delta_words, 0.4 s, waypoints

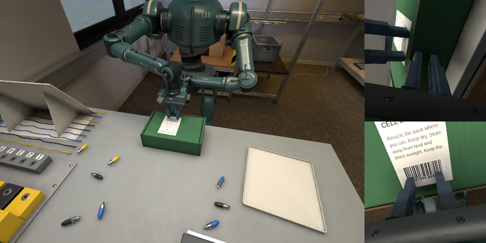R -39 494 575, 0 100 -2, -97 1 23, 30. L -25 522 621, -22 37 -90, 7 93 36, 12. Base. Camera 581, 0 68 74, 100 0 0

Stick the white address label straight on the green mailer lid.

R left 23 up 29 away 4 tipaway 1 L right 20 up 12 away 16 tipaway 0 open 28 B500500500
